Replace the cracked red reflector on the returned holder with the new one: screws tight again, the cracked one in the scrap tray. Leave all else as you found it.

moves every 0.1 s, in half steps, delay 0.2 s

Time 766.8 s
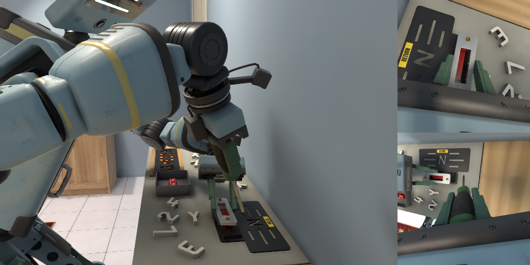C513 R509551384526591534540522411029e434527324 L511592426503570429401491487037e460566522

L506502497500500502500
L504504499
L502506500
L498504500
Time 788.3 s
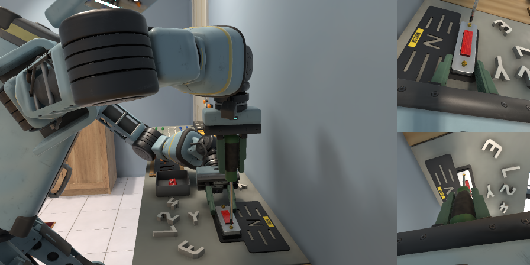C513 R512563410500600500402500482029e471505344 L511598436511550414401500487041e450580535

R502500502500396498500
R502500502498396498500e504508501
R502500502498396498500
R500500502498396500500
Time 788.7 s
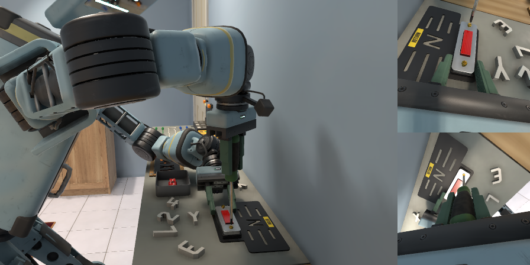C513 R512562410500600500444500417029e472506344 L511598436511550414401500487041e450580535

R498500502500396500500
R500502502500402498500e502506502
R500510502500438498500
R500518500
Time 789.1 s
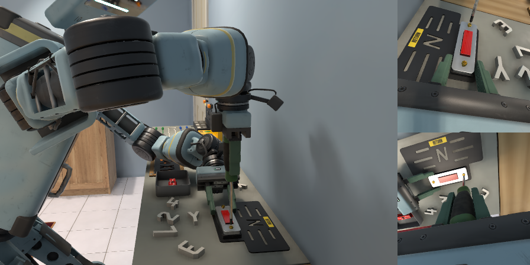C513 R512563411500600500519500402029e472507345 L511598436512550414401500487041e450580535

R500512500
hold
hold
R500508498500544500500
R500510498500588502500
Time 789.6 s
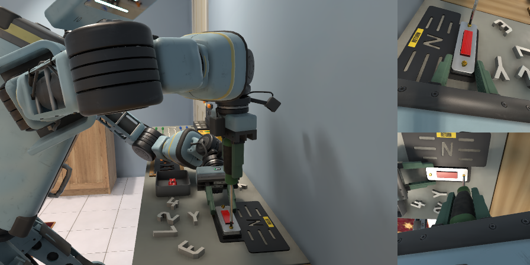C513 R512564411500600500536500407029e473508345 L511598436512550414401500487041e450580535

R499510496500604502500e500502500
R499510496500606502500e500506498
R499510496502608502500e497504496
R497510496502608502500e498502498
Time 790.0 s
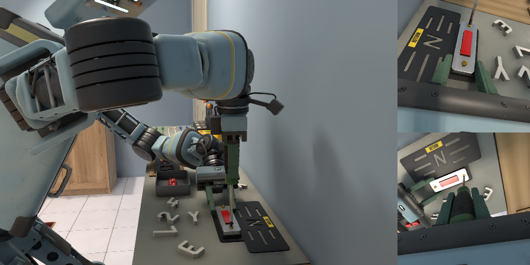C513 R512564411500600500486500401029e473507345 L511598436512550414401500487041e450580535

R498510498500606502500
R498510498500606502500
R498510498502606502500
R498510500502606500500e497502496
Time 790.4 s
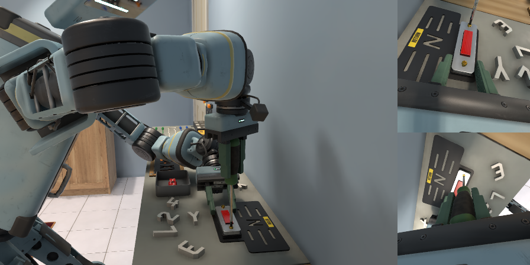C513 R512564410500600500419500441029e472507344 L511598436512550414401500487041e450580535

R498510500500608500500e500504498
R498510500502608502500e500504500
R498510500502608502500
R498510502502606502500
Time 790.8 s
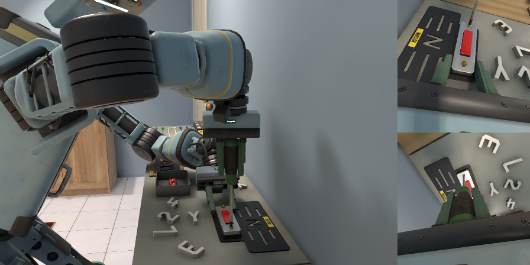C513 R511564410500600500401500516029e472506344 L511598436512550414401500487041e450580535

R498510502500606502500
R500510502500606502500e502500502
R500510502502608500500e500504498
R500510502502608500500
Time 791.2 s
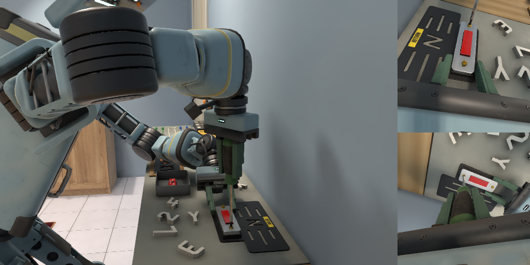C513 R511564411500600500443500582029e472504345 L511598436512550414401500487041e450580535

R502510502502606502500
R502510502502606502500e503496506
R502510502500606502500e502500502
R502510502500606500500e502500502
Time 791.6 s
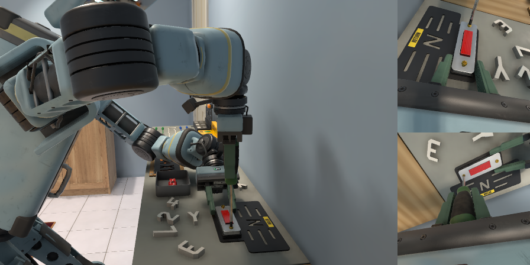C513 R511564411500600500519500598029e472503345 L511598436512550414401500487041e450580535

R504510501502608500500e500498500
R504508499502600502500e500496502
R504498499500562502500e500494502
R500490500500516500500
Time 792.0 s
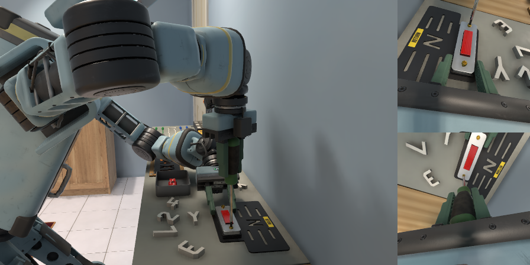C513 R511564412500600500583500555029e472503346 L511598436512550414401500487041e450580535

R498488500500462498500
R498494498500418498500
R498498498500400498500e499510496
R498500498498396498500
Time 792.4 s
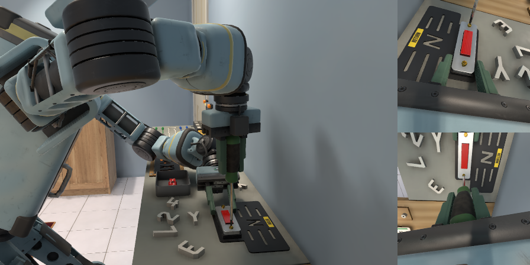C513 R511563412500600500590500544029e472502346 L511598436511550414401500487041e450580535

R500500498498396498500
R500500498500396500500e500508498
R500500498500396500500
R499500496500396498500
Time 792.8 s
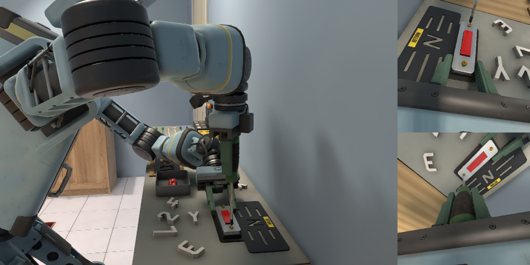C513 R511563411500600500533500594029e472503345 L511598436511550414401500487041e450579535

R500498498500396498500e499508496
R500500498498396498500
R502502498498396498500
R502500498500396498500e500508498
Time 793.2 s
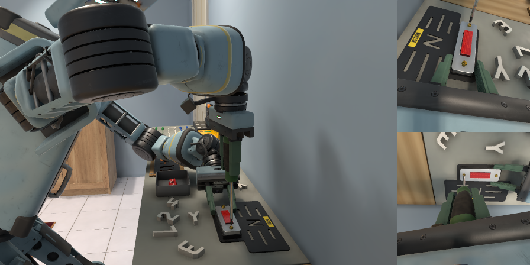C513 R511563411500600500456500590029e471505344 L511598436511550414401500487041e450580535

R502498498500396498500
R502500498498396498500
R504500499498394498500e502506500
R504500501500394500500
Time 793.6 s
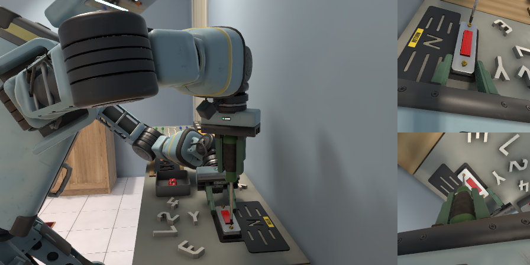C513 R511563410500600500405500531029e471506344 L511598436512550414401500487041e450579535

R502500500500396500500
R502498502498396498500e502504500
R500500502498396498500
R500500502498396500500
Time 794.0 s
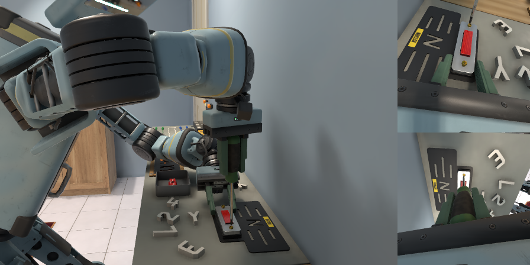C513 R512563410500600501411500454029e472506344 L511598436511550414401500487041e450579535

R502500502500396500500e502508500
R502500502500396498500
R500500502498396498500
R499500504498402498500
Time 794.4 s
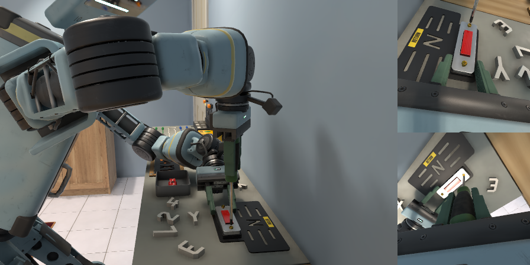C513 R512563411500600500471500404029e472508344 L511598436512550414401500487041e450580535

R498510502500440500500
R500518500500478500500
hold
R500510500
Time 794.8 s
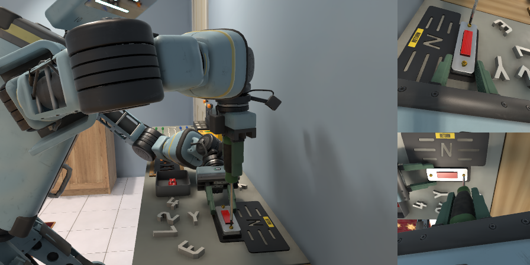C513 R512564411500600500535500406029e473508345 L511598436511550414401500487041e450580535

Re502508500
hold
hold
R502510498500546500500
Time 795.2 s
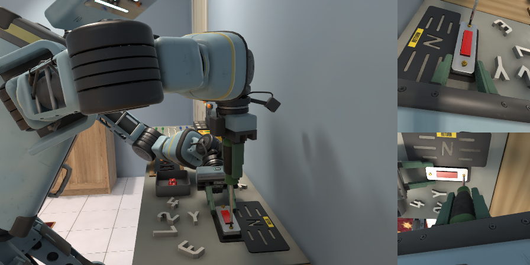C513 R512564411500600500537500407029e473508345 L511598436512550414401500487041e450580535

R501510496502590502500e498502498
R501510496502606502500e497506496
R499510496500606500500e497504496
R497510496500606500500e498500498
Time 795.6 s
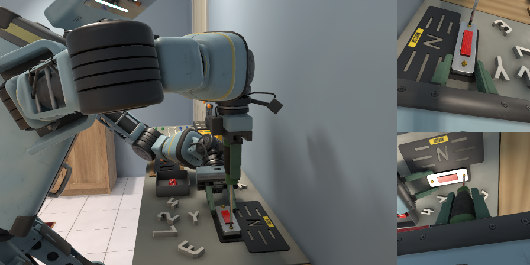C513 R512564411500600500506500400029e473508345 L511598436512550414401500487041e450580535

R497510496502608500500e495498497
R499510496502608502500e495500495
R500510498500606502500e500500500
R498510498500606502500
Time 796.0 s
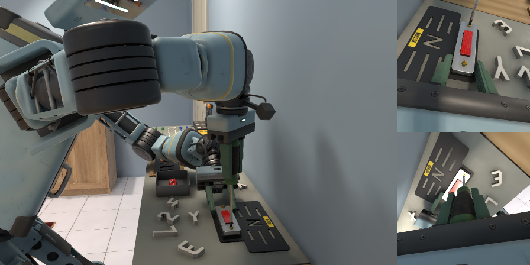C513 R512564410500600500433500426029e472508344 L511598436512550414401500487041e450579535

R498510498500608500500
R498510500502608500500e497502496
R498510500502606502500e500502500
R498510500502606502500
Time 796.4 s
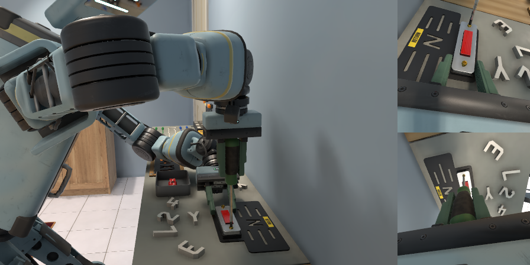C513 R511564410500600500400500497029e472506344 L511598436512550414401500487041e450580535

R498510502500608502500e500498500
R498510502500608502500e502502502
R500510502502606502500e500500500
R500510502502606502500e500498500
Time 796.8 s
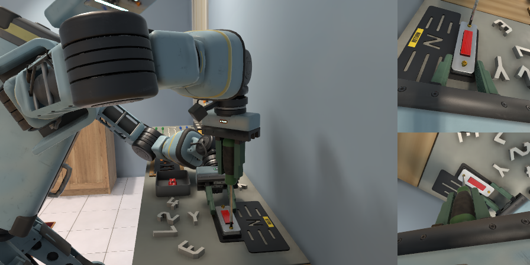C513 R511564411500600500428500569029e472506344 L511598436512550414401500487041e450580535

R500510502502608502500e500496502
R500510502500608502500e503498504
R502510502500606502500e502500502
R502510502502606502500e500498500
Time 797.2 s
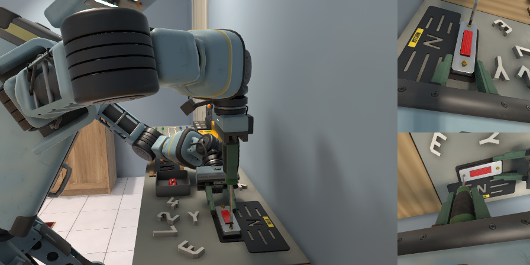C513 R511565411500600500499500600029e472505345 L511598436512550414401500487041e450580535

R502510502502608500500e500496502
R502510502500608500500e502500502
R504508501502600502500
R504500499502562502500
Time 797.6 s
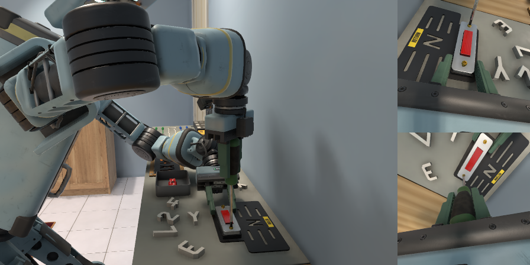C513 R511565412500600500571500571029e472504345 L511598436512550414401500487041e450580535

R502490500500516500500
R500488500500462498500
R498494500500418498500
R496500499500400500500e499510496
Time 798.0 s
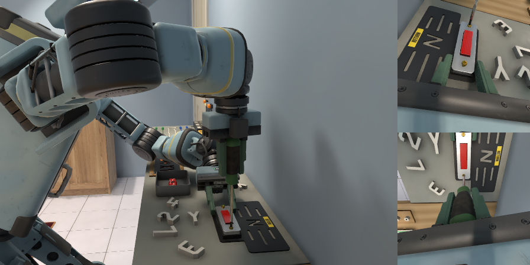C513 R512564412500600500595500533029e472503346 L511598436511550414401500487041e450580535

R497500496500396498500
R499500496498396498500
R498498498498396498500e500506498
R500498498500396498500
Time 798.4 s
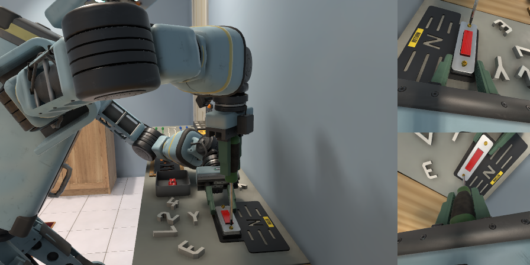C513 R511563411500600501551499586029e472504345 L511598436511550414401500487041e450579535

R499500496500396500500
R500500498498396498500e499506496
R502500498498394498500
R502500498498394498500
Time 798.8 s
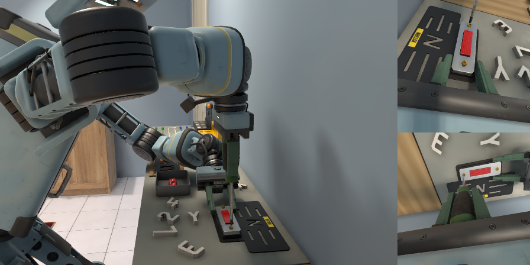C513 R511563411500600501475499597029e471505344 L511598436511550414401500487041e450580535

R502500498500396498500e500508498
R502500498500396500500
R502500498498396500500
R502500500500396498500e500506498
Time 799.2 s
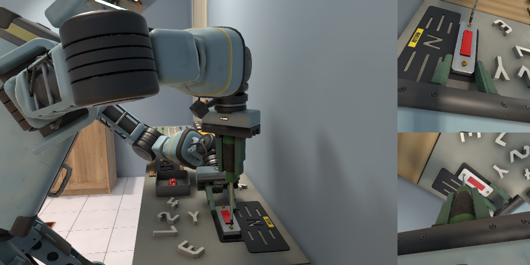C513 R511563410500600500413500549029e472506344 L511598436511550414401500487041e450579535

R502500502500396498500
R502500500498396498500
R504498501498396498500e505504503
R502498502500396500500
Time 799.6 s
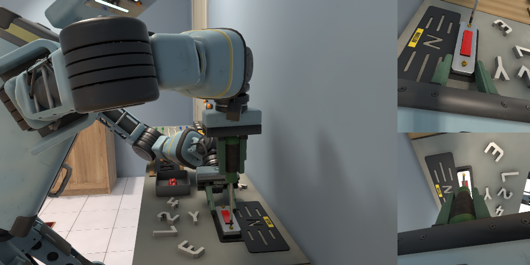C513 R512563410500600500404500472029e472507344 L511598436511550414401500487041e450580535

R500500502500396500500
R500500502498394498500e505506503
R500500502498394498500
R500500502498396498500
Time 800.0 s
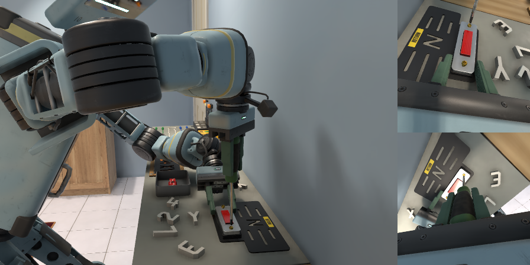C513 R512563411500600501452500412029e472507344 L511598436511550414401500487041e450580535

R500500502500404498500
R500510502500440500500e502508500
R500518500500478500500e502514498
R500514500
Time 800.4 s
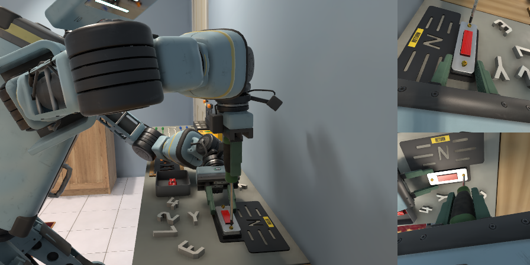C513 R512563411500600500528500404029e473508345 L511598436511550414401500487041e450580535

hold
hold
R502510498500544502500
R502510498500588502500
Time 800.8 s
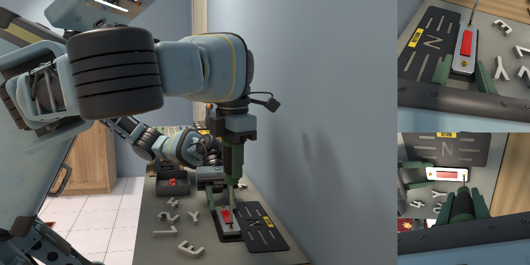C513 R512565411500600500537500407029e473509345 L511598436512550414401500487041e450579535

R500510498500602500500e500502500
R499510496502604500500e498504498
R499510496502604502500e495502495
R499510496502604502500e498502498
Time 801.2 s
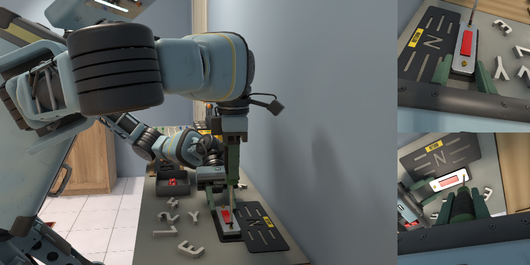C513 R512565411500600500487500401029e473509345 L511598436512550414401500487041e450579535

R498510498500604500500e497502496
R498510498500604500500
R498510498502604502500
R498510498502604502500
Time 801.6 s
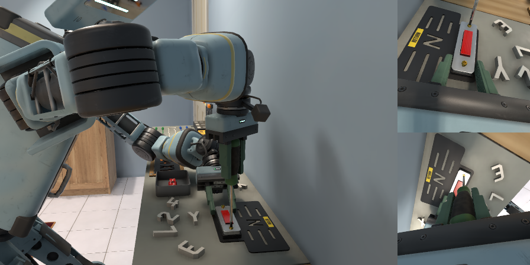C513 R512565410500600500422500438029e472508344 L511598436512550414401500487041e450580535

R498510500502604500500e500504500
R498510500500604500500
R498510500502606502500
R500510500502606502500
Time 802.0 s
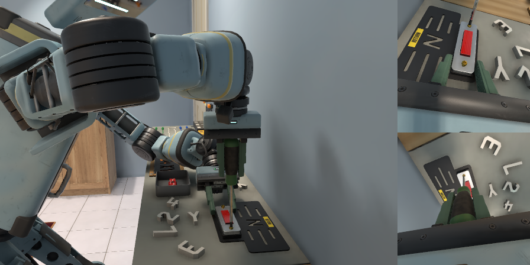C513 R511565410500600500401500510029e472507344 L511598436512550414401500487041e450580535

R500510502502606502500e500500500
R500510502500600500500e502506500
R498510500500578500500
R500510500500554502500
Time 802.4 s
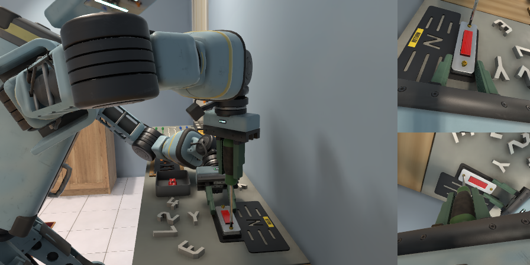C513 R511565411500600500436500577029e472506344 L511598436512550414401500487041e450580535

R500510500500542502500
R500510500500540502500
R498510500500540502500
R498510500500538502500
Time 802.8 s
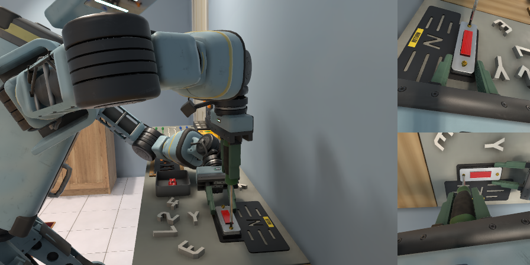C513 R511565411500600500474500597029e472506345 L511598436511550414401500487041e450579535

R500510500502538502500
R500500500500496500500 L500500500500500500500
hold
hold
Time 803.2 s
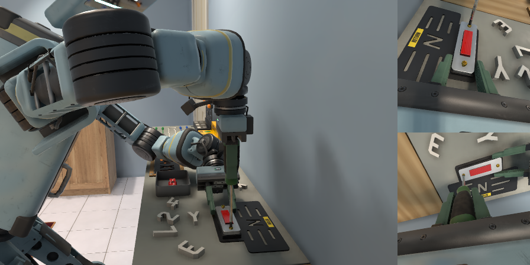C513 R511565411500600500499500600029e472505345 L511598436511550414401500487041e450579535

hold
hold
R500494500
R500488498500492502500
R498488500500456500500
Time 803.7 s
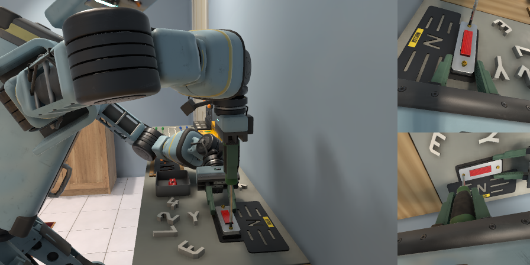C513 R511565411500600500491500600029e472505345 L511598436511550414401500487041e450579535

R499490504500420500500e502506500
R499490508500404500500e507506505
R500492512500400498500e507500507
R500490520500400498500e510494510
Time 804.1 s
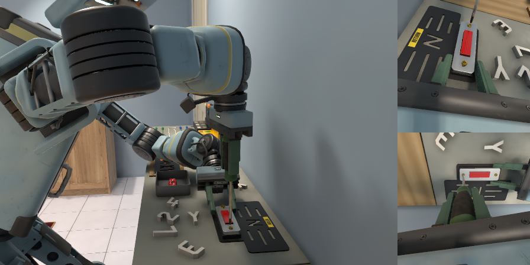C513 R511562412500600500459500591029e472505345 L511598436511550414401500487041e450580535

R498488525500400498500e515498516
R499488527500400498500
R499490529500400500500
R499488531498400500500
